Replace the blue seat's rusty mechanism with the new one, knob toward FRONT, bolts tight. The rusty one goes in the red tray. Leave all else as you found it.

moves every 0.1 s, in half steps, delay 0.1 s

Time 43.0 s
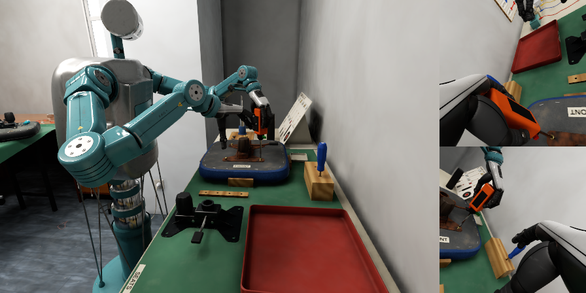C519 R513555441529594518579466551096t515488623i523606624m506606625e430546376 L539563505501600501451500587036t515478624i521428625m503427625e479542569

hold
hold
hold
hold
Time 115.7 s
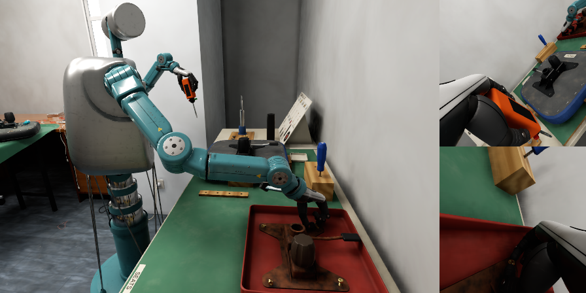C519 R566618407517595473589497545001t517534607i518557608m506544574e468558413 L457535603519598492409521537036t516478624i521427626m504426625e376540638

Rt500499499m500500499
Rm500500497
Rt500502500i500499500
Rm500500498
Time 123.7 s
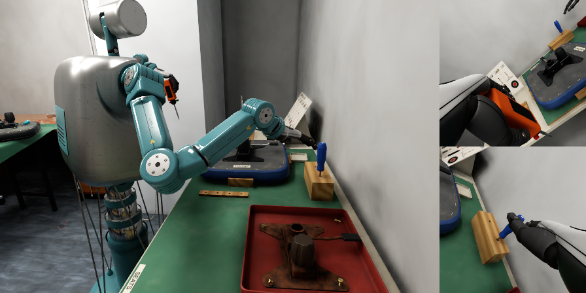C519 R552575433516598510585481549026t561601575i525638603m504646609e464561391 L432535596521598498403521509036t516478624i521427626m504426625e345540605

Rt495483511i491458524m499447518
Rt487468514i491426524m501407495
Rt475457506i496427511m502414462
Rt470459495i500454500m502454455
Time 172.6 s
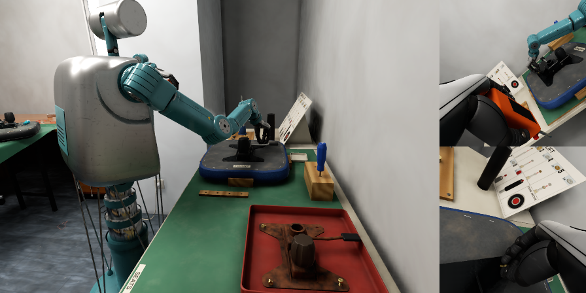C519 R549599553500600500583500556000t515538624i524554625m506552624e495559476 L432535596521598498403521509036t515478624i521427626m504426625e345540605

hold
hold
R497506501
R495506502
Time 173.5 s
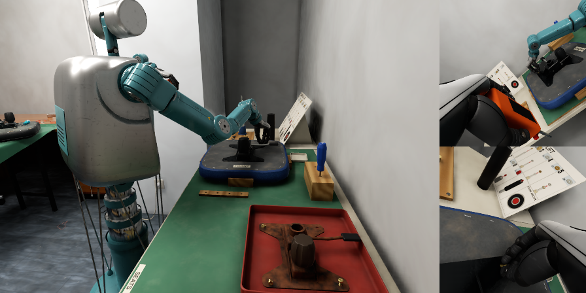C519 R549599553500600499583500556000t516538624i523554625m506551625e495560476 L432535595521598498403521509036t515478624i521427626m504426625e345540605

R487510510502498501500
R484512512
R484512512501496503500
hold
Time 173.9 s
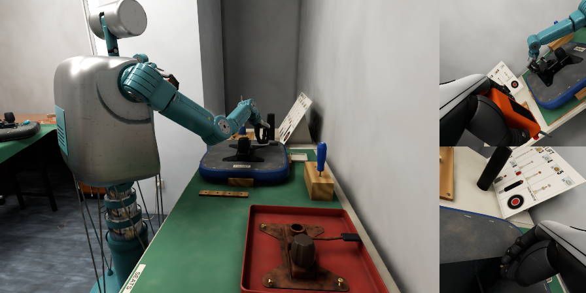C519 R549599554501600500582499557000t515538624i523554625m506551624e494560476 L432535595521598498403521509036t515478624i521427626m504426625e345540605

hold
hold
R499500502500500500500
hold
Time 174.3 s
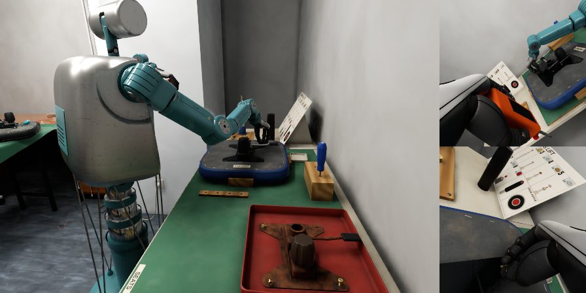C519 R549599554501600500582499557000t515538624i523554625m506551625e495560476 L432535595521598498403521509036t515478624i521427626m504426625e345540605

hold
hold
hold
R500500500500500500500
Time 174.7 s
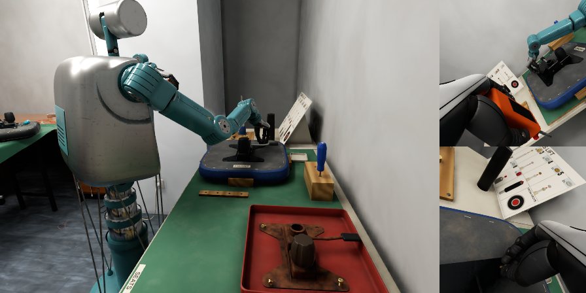C519 R549598554502600500582499557000t515539624i523554625m506551625e495560476 L432535596521598498403521509036t515478624i521427626m504426625e345540605

hold
hold
hold
Ri500497499
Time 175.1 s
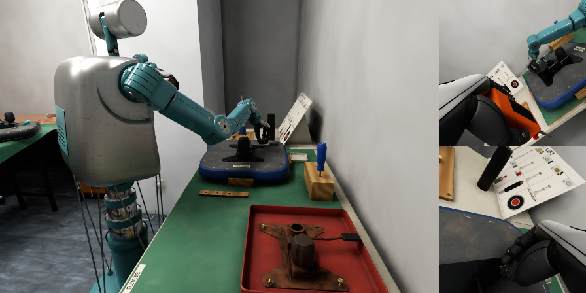C519 R550598554502600499582499557000t516539624i523554625m506551625e495560476 L432535596521598498403521509036t515478624i521427626m504426625e345540605

Rt500502499i500500499m500501499
Rt500496500i500506500m500508500
Rt500491500i501510500m500511500
Rt500490501i501509501m500512501
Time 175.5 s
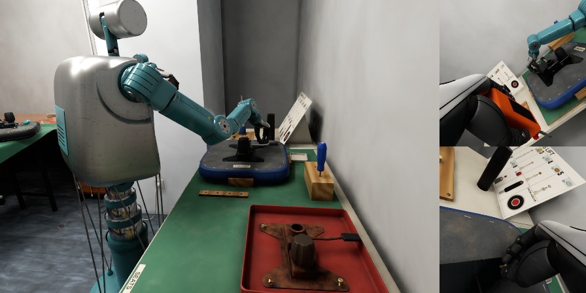C519 R550598554502600499582499557008t515535624i524559625m506558625e495560476 L432535596521598498403521509036t515478624i521427626m504426625e345540605

Ri500506500
Rt500497500m500503500
hold
hold
R491502505501500503500
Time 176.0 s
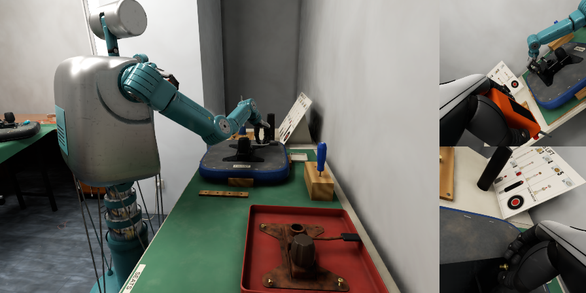C519 R550598554502600499582499557021t516529624i524565625m506565625e495560476 L432535596521598498403521509036t515478624i521427626m504426625e345540605

R485506509500498504500 Lt505470490i499523493m501507498
R488506508501498503500
hold
hold
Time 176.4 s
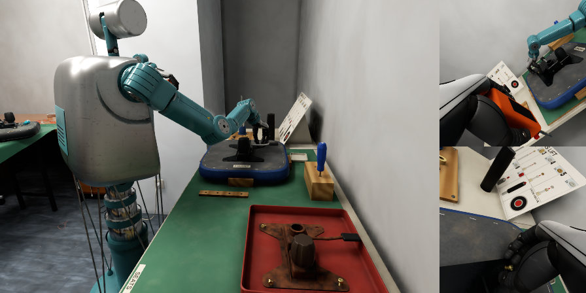C519 R548599555500600500582500557021t515529624i524565625m506565625e494560476 L432535596521598498403521509036t517478624i521427626m505427625e345540605

hold
R498500499
R498496499t501500501
R503496497
R509496495500502500500
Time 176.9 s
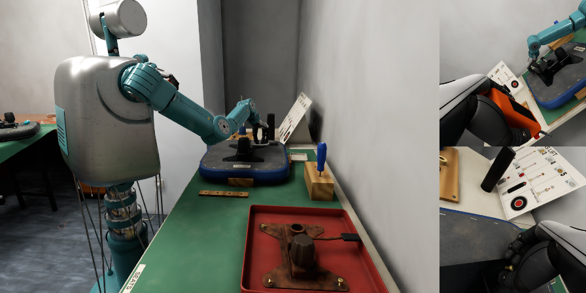C519 R548598555500600500582500557021t515529625i524565625m506565625e494560476 L432535596521598498403521509036t517478624i521427626m505427625e345540605

R510498493 Lt502470490m500507499
R509500495
hold
R503500499
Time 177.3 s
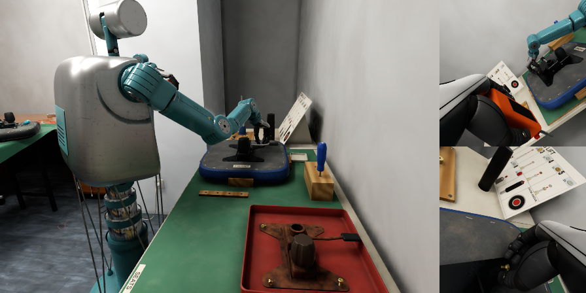C519 R549598554500600500582500557021t515529625i524565625m506565625e495559476 L432535596521598498403521509036t516478624i521427626m505426626e345540605

hold
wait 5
R499500502
hold
hold
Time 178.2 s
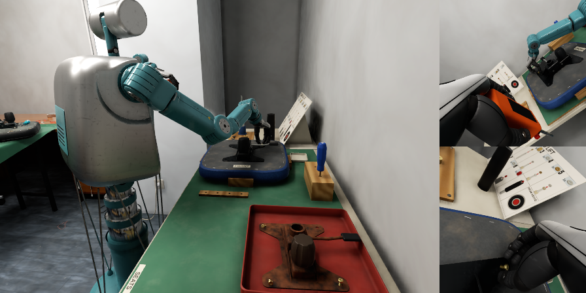C519 R549598554500600500582500557021t515529625i524565625m506565625e495559476 L432535596521598498403521509036t516478624i521427626m505426626e345540605

hold
R501500498t500506499i500496500m500495500
R502502496
Rt500506500i500496500m500495500
Ri500496500m500495500
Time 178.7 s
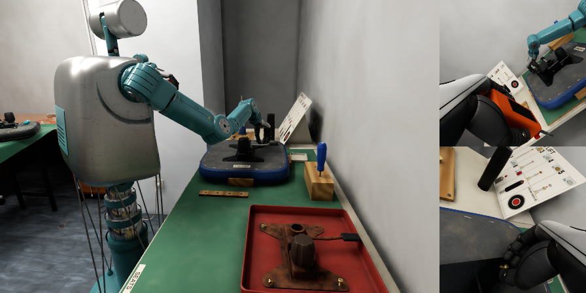C519 R550599554500600500582500557011t516535624i524561625m506560625e495559476 L432535596521598498403521509036t516478624i521427626m505426626e345540605

Rt499503500i500496500m500495500
Rt499505500i500496500m500495500
Rt500505500i500495500m500495500
Rt500500499i500495500m500495500
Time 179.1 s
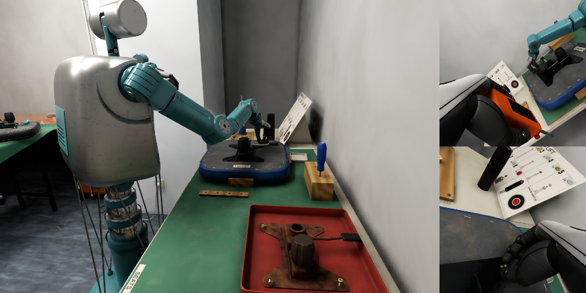C519 R550599554500600500582500557003t515538625i524556625m506554626e495559476 L432535596521598498403521509036t516478624i521427626m505426626e345540605

Rt500499499i500495500
Rt500505499i499499500m500499500
Rt500510498i499498499m500499499
Lt501470490m500507497
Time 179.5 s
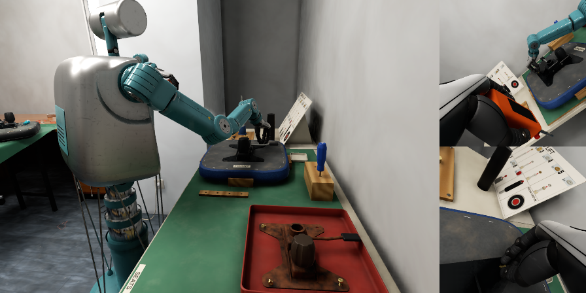C519 R550598553500600500582500557000t515538625i524554626m506552625e495559476 L432535596521598498403521509036t516478624i521427626m505426626e345540605

hold
R499502502
Rm500497498
R497502503m500498499
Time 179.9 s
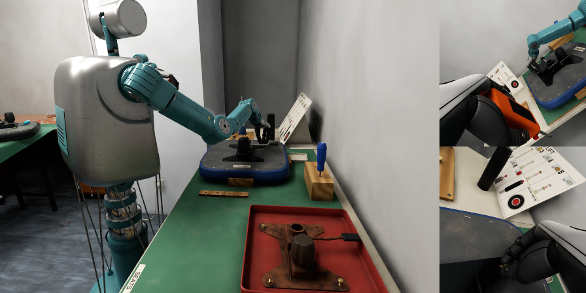C519 R549598553500600500582500557000t515540625i524554626m506552625e495559476 L432535596521598498403521509036t514478624i521427626m505426625e345540605

hold
R494502504
hold
R493502506
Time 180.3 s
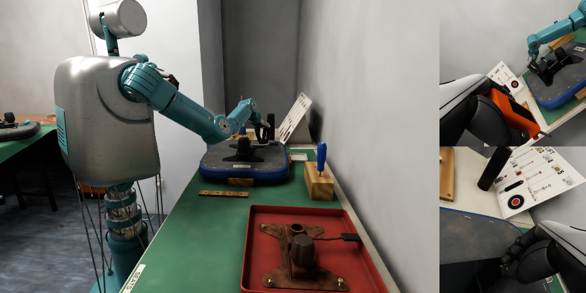C519 R549598554500600500583500556000t515541624i524554626m506553626e495560476 L432535595521598498403521509036t514478624i521427626m505426625e345540605

hold
R493504506 Lt504470490m500508498
hold
hold
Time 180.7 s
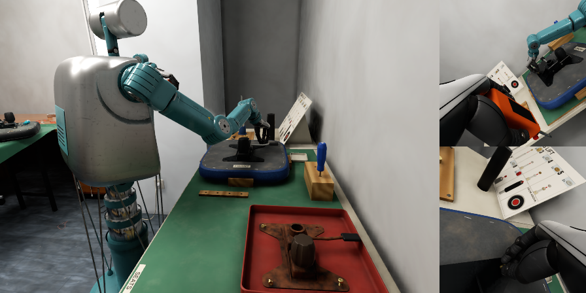C519 R549598554500600500583500556000t515541624i524554626m506554626e495559476 L432535595521598498403521509036t515478624i521427626m505426625e345540605

R494504504
R497504503
R497502501
R500502500
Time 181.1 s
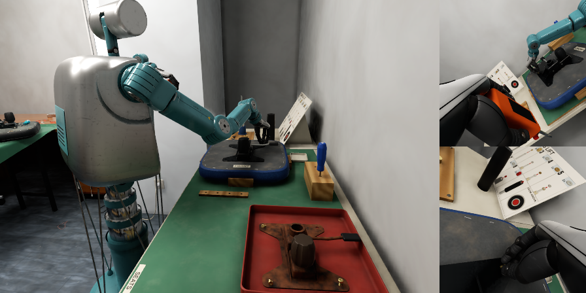C519 R549598554500600500582500557000t515541624i524554626m506554626e495559476 L432535596521598498403521509036t515478624i521427626m505426625e345540605

hold
hold
Ri499498499
Rt500501499i500501499m500501499
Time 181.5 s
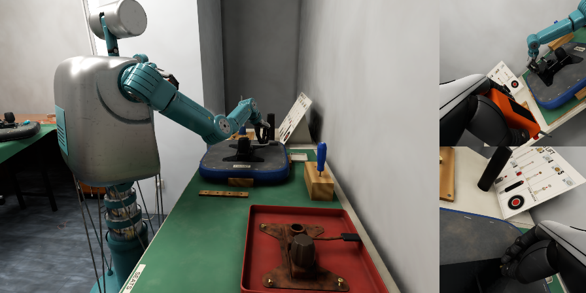C519 R549598554500600500582500557000t515541624i524554625m506553626e495559476 L432535596521598498403521509036t515478624i521427626m505426625e345540605

Rt500493500i501507500m500508500
Rt500487500i500511500m500511500
Rt500487500i500510500m500512500
R501500498t500492500m500507500
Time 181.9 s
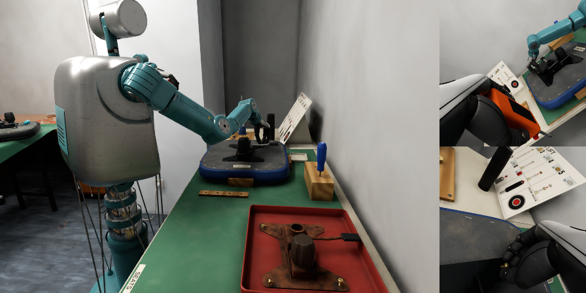C519 R549598554500600500582500557018t515530624i524564625m506564625e495559476 L432535596521598498403521509036t515478624i521427626m505426625e345540605

Rm500503500 Lt505470490
hold
hold
hold
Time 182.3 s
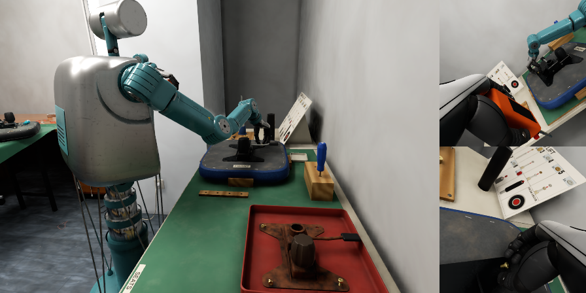C519 R549598554500600500582500557024t515527624i524566625m506566625e495560476 L432535596521598498403521509036t516478624i521427626m505426625e345540605

hold
R500496500
R500492500
hold
hold
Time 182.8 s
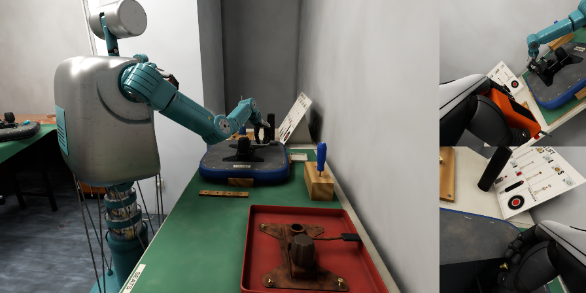C519 R549598554500600500582500557024t515527624i524566625m506566625e495559476 L432535596521598498403521509036t516478624i521427626m505427625e345540605

hold
R500494500500508500500
R500490500500516500500
R497492501500524500500
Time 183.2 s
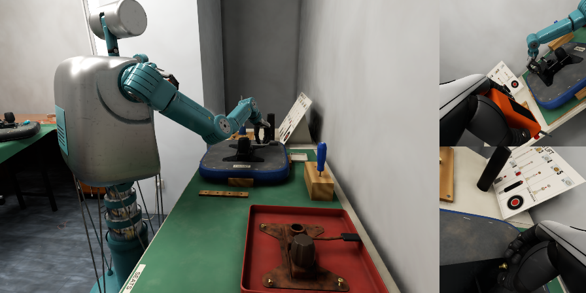C519 R549597554500600500584500554024t515527624i524566625m506566625e495559477 L432535596521598498403521509036t516478624i521427626m505427625e345540605

R497496501500530500500
R499498502500534500500
R499498502501536498500
R499500502499536497500 Lt502470490
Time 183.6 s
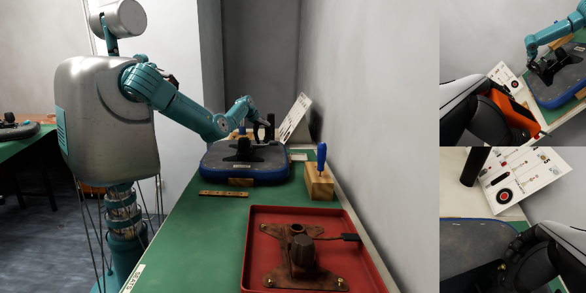C519 R549596554500600501595500530024t515527624i524567625m506566625e492558481 L432535596521598498403521509036t516478624i521427626m505427625e345540605

R497500501498534499500
R497500501498534499500
R497500501500536500500
R497500501500536500500
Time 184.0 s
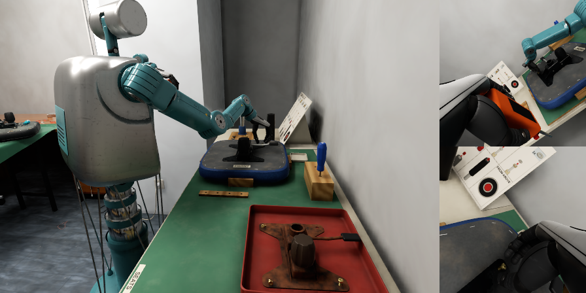C519 R549596554500600500600500508024t515527624i524567625m506566625e490555488 L432535596521598498403521509036t516478624i521427626m505426625e345540605

R499500502500534500500e498470530
R499500502500534500500
R499500502500534500500e502460529
R498500499500522500500
